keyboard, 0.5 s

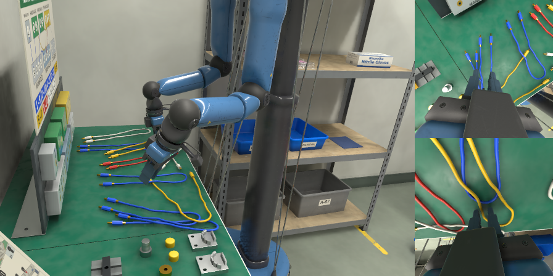R -162 589 1315, 13 99 6, -38 0 93, 19. L -127 467 809, -41 89 19, 43 0 90, 24. Base. Camera 613, 3 39 92, 100 -7 0

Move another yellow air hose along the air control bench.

R> d3 f9 x19
